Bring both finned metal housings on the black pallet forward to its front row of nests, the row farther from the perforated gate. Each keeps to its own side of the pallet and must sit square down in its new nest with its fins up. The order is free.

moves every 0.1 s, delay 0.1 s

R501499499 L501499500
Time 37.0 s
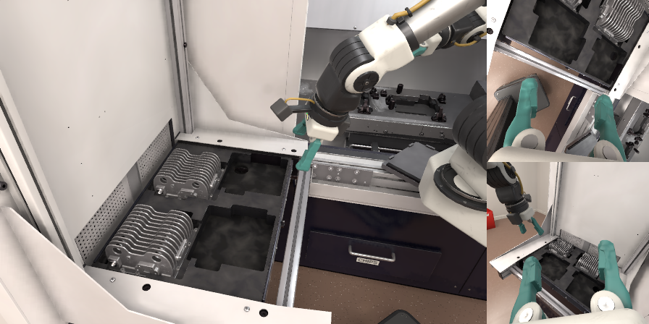C536 R577558439406510466466458584072e694514451 L528592388471592527501473596072e609503371

L500500500
L499501501501499500500
L496503504503497499500
L493505508505494498500
L489507513507492496500
L486510517509490495500
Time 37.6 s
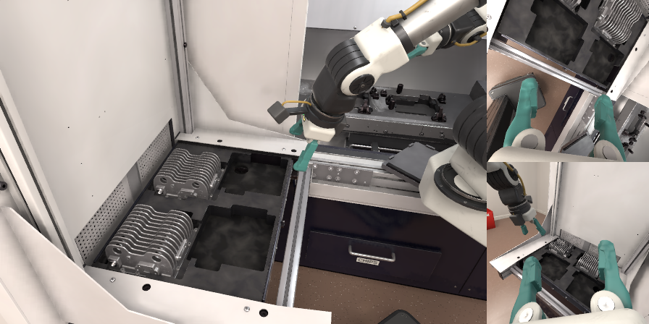C536 R577558439406510467466458584072e694514451 L526594390472592528497469595072e606502371

L483513520511488494500
L481516523514485493500
L479519526516482491500e457507495
L478522530518479489500e453511491
L476523532520476487500e450515487
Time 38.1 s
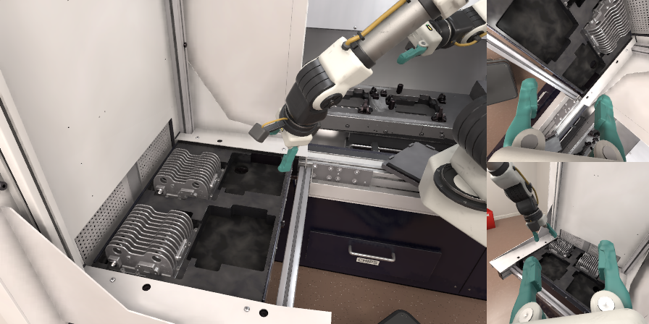C536 R577558439406510467466458584072e694514451 L518600399474588539476455586072e589504370

L476524534522473485500e449520485
L476524534523470483500e449526482
L475525535525467480500e450533479
L475524534526465477500e452539476
L475523532527463473500e455545473
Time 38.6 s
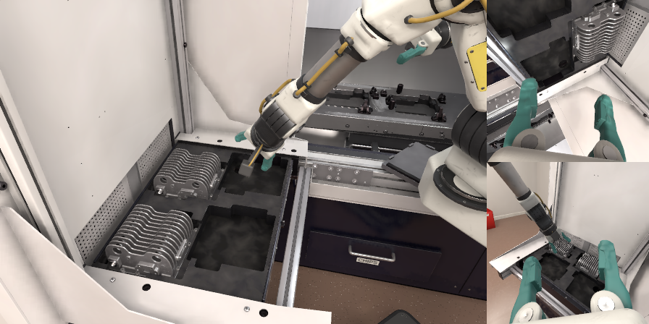C536 R577558439406510467466458584072e694514451 L505614417474577559428444541072e564515362

L476521528527461470500e461549471
L476520524528460467500e466555469
L476518520528460465500e472559469
L476516515528461462500e479561470
L477515511529462460500e485563472
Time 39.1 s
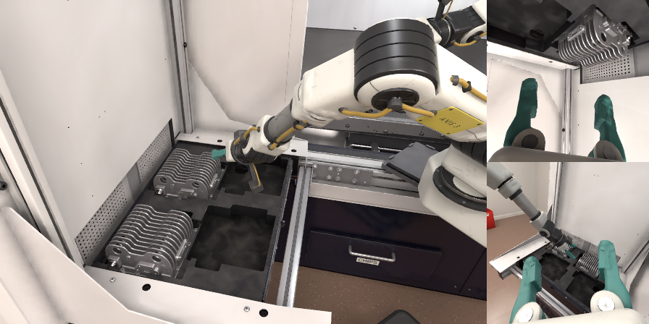C536 R577558439406510467466458584072e694514451 L492625430466562571407489466072e545539349

L479514507529464460500e492561476
L480514504529466459500
L482512500528469460500
L484511497528471461500
L486510495527474463500
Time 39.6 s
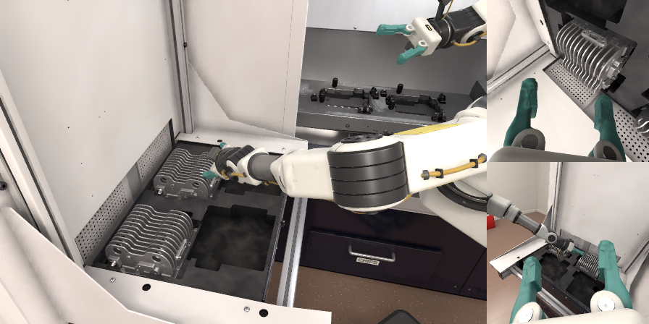C536 R577558439406510466466458584072e694514451 L482633434461552576452559435072e542569338

L487509494526478467500
L489508493524481470500
L491506493522484474500
L493505493519486478500
L495504494515489482500
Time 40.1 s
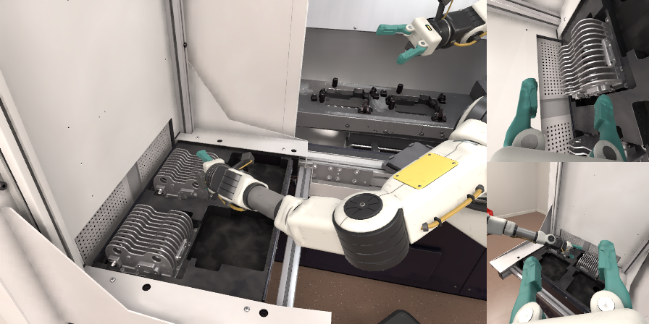C536 R577558439406510466466458584072e694514451 L475638432457541581519591464072e547591335

L496503494512492487500
L498502496508495491500
L500500498505497496500
hold
hold
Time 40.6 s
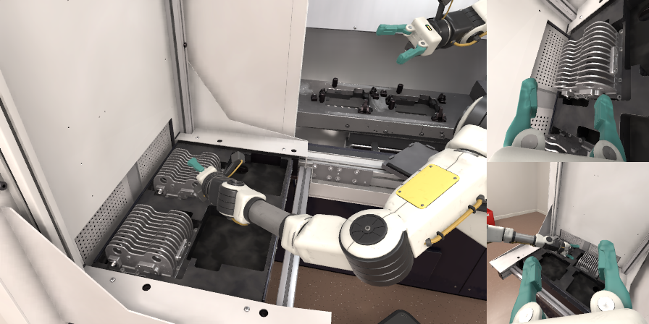C536 R577558439406510466466458584072e694514451 L473640429454533582546588490072e551598335

hold
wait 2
L503498499
hold
hold
L501498500
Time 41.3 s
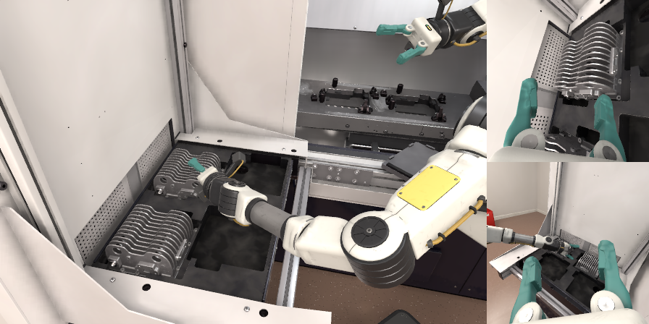C536 R577558439406510466466458584072e694514451 L473640429454533582546588490072e551599335

hold
L501499501500500500460
L496503503500500500460
L490508506500500500460
L486513508
L485517508500500500470
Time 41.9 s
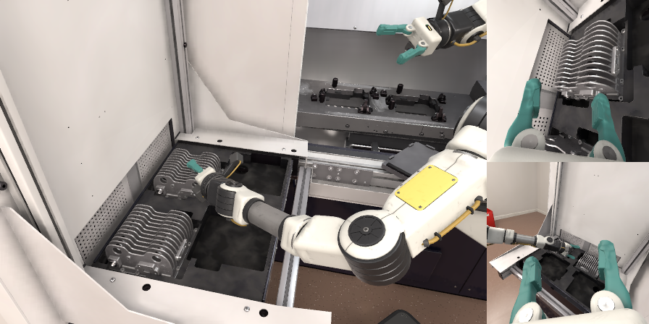C536 R577558439406510467466458584072e694514451 L471641430454533583546588490053e550601337

L486521508
L486523508
L492517505
R502499500 L497507502499500500500
hold
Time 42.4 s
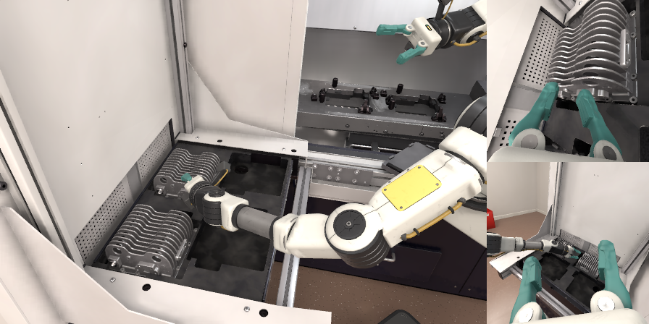C536 R577558439406510467466458584072e694514451 L464651434455533583546588490023e549608350

L501498499
hold
hold
hold
L503504505500499501500
L504508510
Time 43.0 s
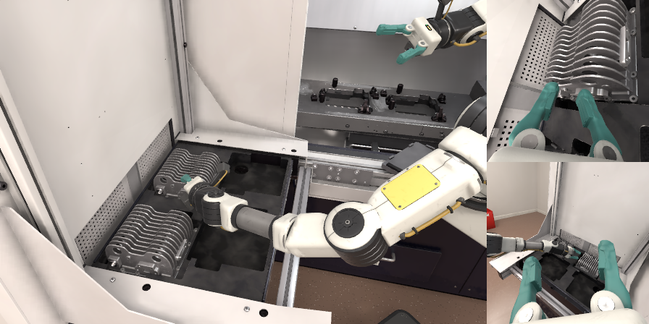C536 R577558439406510466466458584072e694514451 L464652434455534583546588489023e549608350

L505506512
L504501510
L504499508
L503499506
L503499505
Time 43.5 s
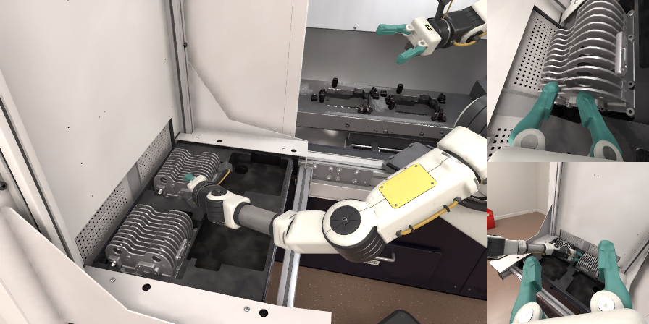C536 R577558439406510466466458584072e694514451 L465654439454533582546588490023e549610354

L502499504501500500500
hold
hold
L502499503500500500488
hold
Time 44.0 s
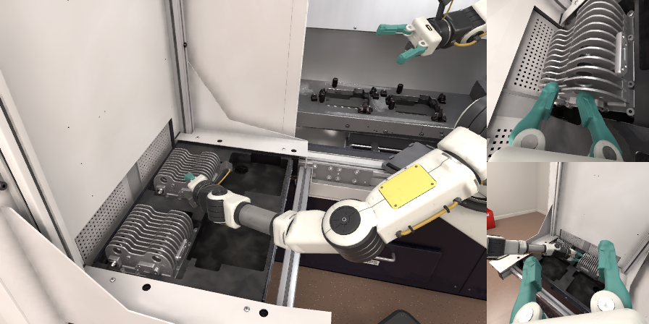C536 R577558439406510466466458584072e694514451 L465654439454533582546588490023e549610354

hold
hold
L502498504
hold
hold
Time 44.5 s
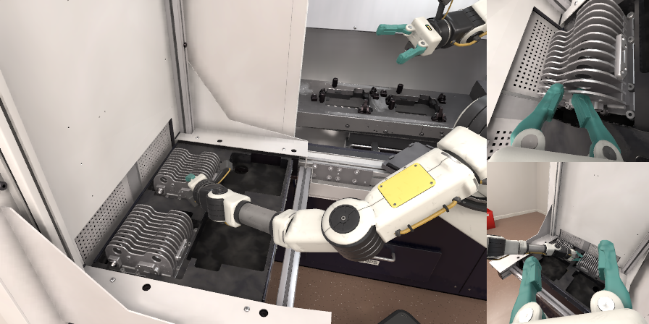C536 R577558439406510467466458584072e694514451 L465654440454533582546588490011e549610354

hold
L502499500500500500489
hold
hold
hold
hold
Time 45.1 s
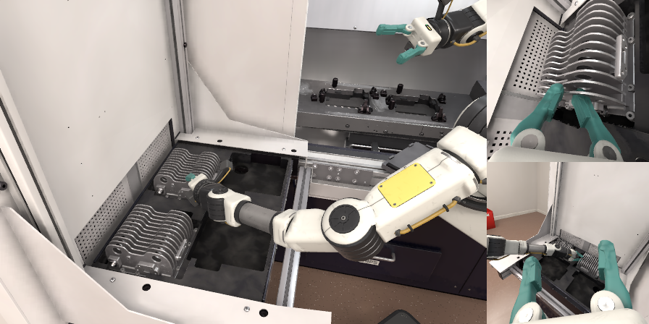C536 R577558439406510466466458584072e694514451 L465654440453533582546588490011e549610354

hold
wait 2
L500496500500500497500
L499494501499500494500
L497490501498500492500
L496487501498500490500
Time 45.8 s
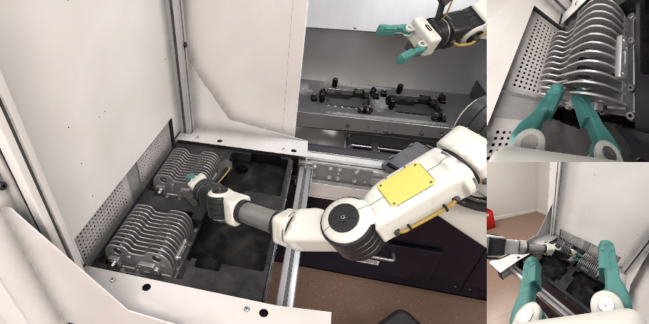C536 R577558439406510466466458584072e694514451 L465654440454534582547588490010e548608354

L495486501498500489500
L494486501497500489500
L495485501497499489500
L497485501498498490500
L503489499499498493500
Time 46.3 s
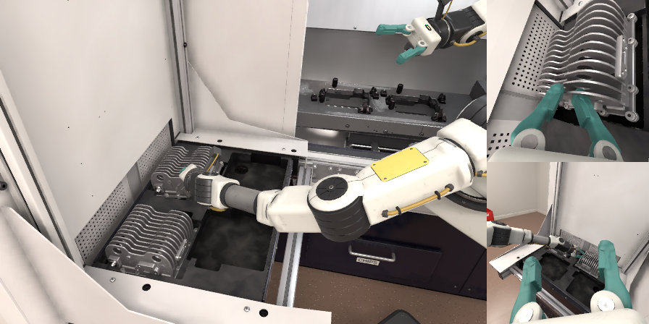C536 R577558439406510467466458584072e694514451 L461649441461545580562577487011e541597356

L510493496500497496500
L515495495
L518496495500499498500
L518496495500499498500
L517497495
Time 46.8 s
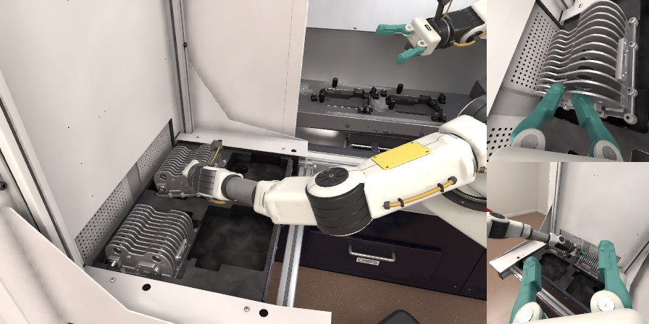C536 R577558439406510466466458584072e694514451 L465647440460548578567573489011e540590351

L511498497
L506498499
hold
hold
hold
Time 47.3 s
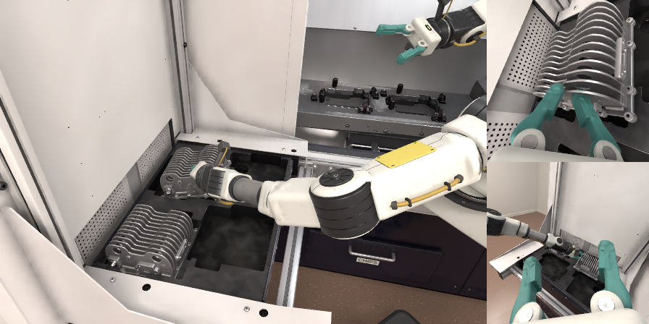C536 R577558439406510466466458584072e694514451 L469647439459548578568573490011e540588348

L502497500500500498500
hold
L503498499500500500500
L504499499501501502500
L504500499501501502500
L504500499501500503512
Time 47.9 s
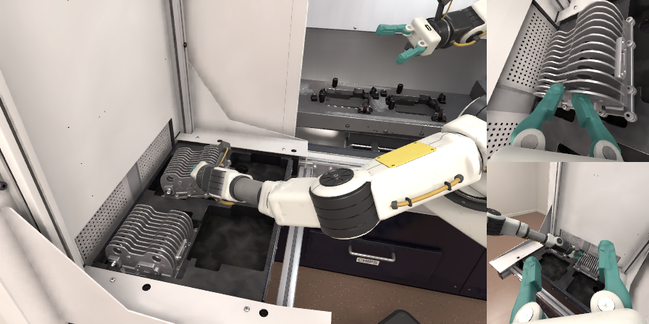C536 R577558439406510466466458584072e694514451 L469647439459548578567574490011e540589348

L504501499
hold
hold
hold
hold
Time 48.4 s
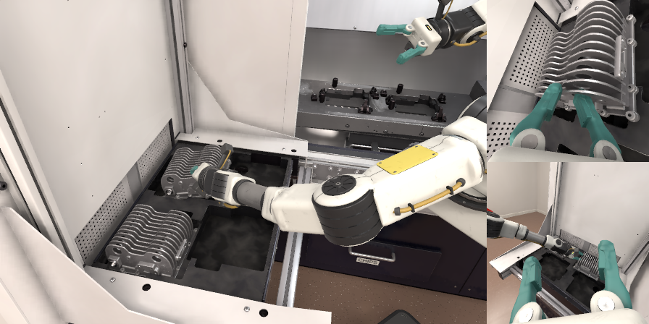C536 R577558439406510466466458584072e694514451 L469647439457545578564576491020e541591347

hold
hold
L503501493
L502500486499500499500
L501494486500494495500
L499487491502488492500
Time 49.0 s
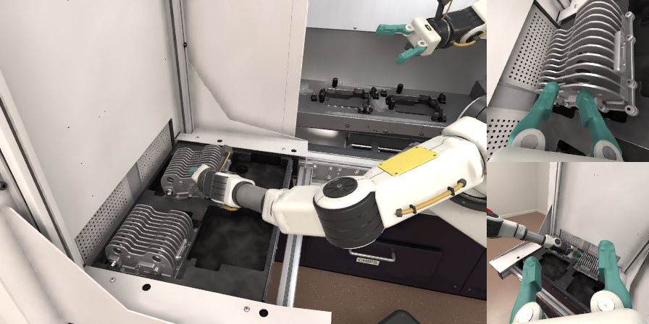C536 R577559439406510466466458584072e694514451 L470648437457546578565575491023e542591345

L498484496503483489500
L497485498502482489500
L497486500502483489500
L497487502502483489500
L497488503502483489500
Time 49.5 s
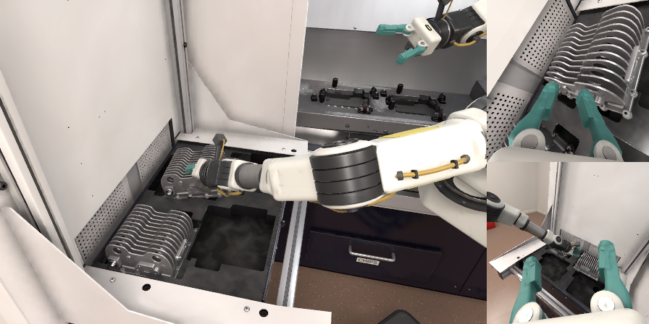C536 R577558439406510466466458584072e694514451 L469642434448551569575565509023e538572348

L497489504502482489500
L497490506502482489500
L497492508502482489500
L496493509502483489500
L497494509502483489500
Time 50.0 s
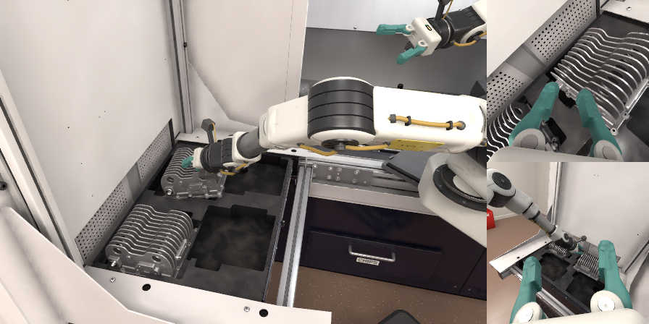C536 R577558439406510467466458584072e694514451 L466637436440559553580547538023e536556362

L497495510502483489500
L498496510502483490500
L499496507501489494500e507491529
L501497503e501500507
Le496506492
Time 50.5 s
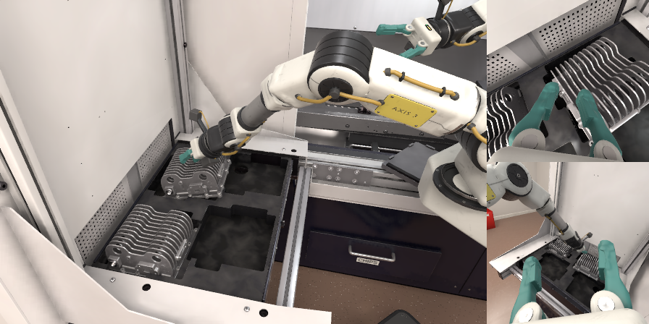C536 R577558439406510467466458584072e694514451 L464635441438567540573532560023e539548380

L502500499500500500540e495509487
L500499502501496497540e498506498
L499500506501490493540
L498499512502485491540e506500529
L498499513503482490540e504505523
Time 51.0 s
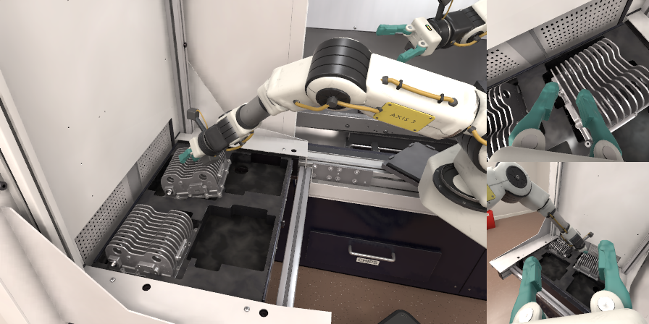C536 R577558438406510467466458584072e694514451 L463636442439570536571529565027e539550380

L499501511503482489522
L499502510503482489500
L500504510502483489500
L500505510502483489500
L501506510503483489500
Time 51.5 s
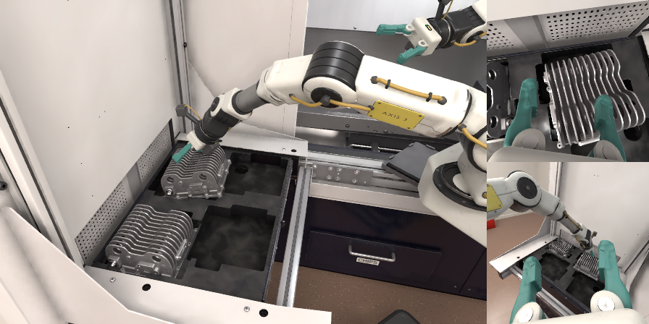C536 R577558439406510466466458584072e694514451 L462637447442578523554515583071e539556388

L501507509503482489500
L502508508503482489500
L502509506502483489500
L502507504502487492500
L502503501
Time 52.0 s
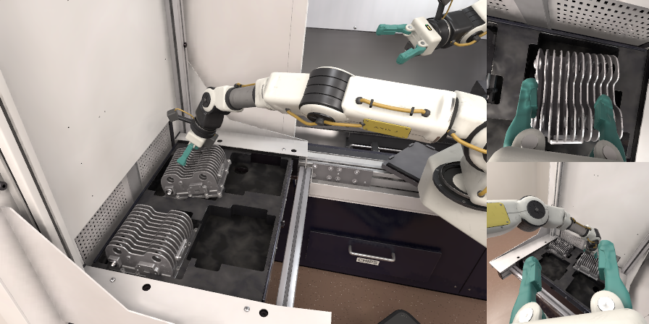C536 R577558439406510467466458584072e694514451 L461641452455589511527502596071e540570396

hold
L502498499
hold
hold
L502506499
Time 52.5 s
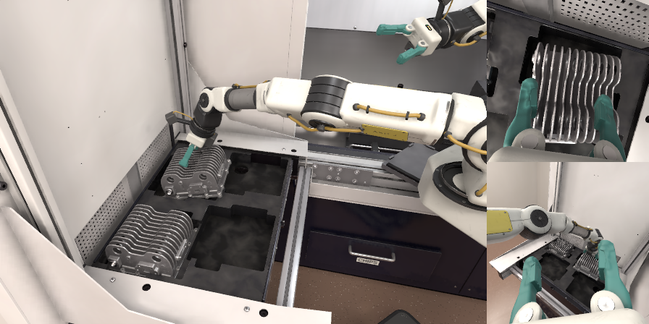C536 R577558439406510466466458584072e694514451 L462642453458590509521500598071e541573399

L503513499
L503518499
L503516499500499501500
L506510499500499502500
L510502498
